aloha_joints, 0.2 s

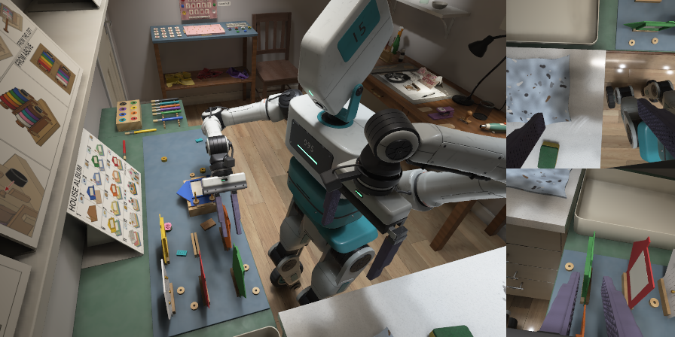R joints 64 38 -64 120 -101 60 -5, 415 41 172, 16 72 -67, 98 -18 3, 31. L joints 12 135 20 107 -36 102 -153, 287 334 403, 0 0 -100, 0 -100 0, 128. Torso joints 386. Base. Camera 634 570 912, -36 -67 -65, -89 45 3
[0.207, 2.362, 0.351, 1.870, -0.629, 1.777, -2.675, 1.00, 1.123, 0.666, -1.114, 2.097, -1.761, 1.050, -0.095, 0.24, 0.386, 0.000, 0.000, 0.000]

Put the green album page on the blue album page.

[0.206, 2.362, 0.350, 1.869, -0.630, 1.777, -2.675, 1.00, 1.119, 0.654, -1.121, 2.089, -1.774, 1.046, -0.093, 0.24, 0.386, 0.000, 0.000, 0.000]
